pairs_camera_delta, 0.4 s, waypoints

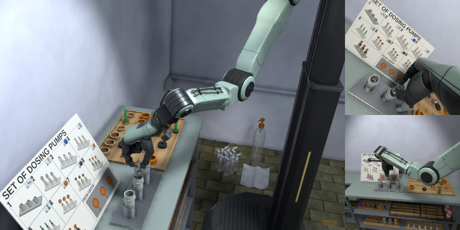R -114 155 1175, -4 86 50, -97 -15 18, 8, tips 19 37 148, 21 74 150, 8 54 76, -14 51 68. Camera 883, 4 -87 -50

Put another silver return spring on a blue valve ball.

position x=+1 y=+8 z=+4 rotation rx=-0.3 ry=-0.2 rz=+0.4 grip=-8 thumb thumb_x=+1 thumb_y=+12 thumb_z=-4 index index_x=+2 index_y=-12 index_z=-4 middle middle_x=+0 middle_y=+0 middle_z=+0 ring ring_x=+0 ring_y=+0 ring_z=+0
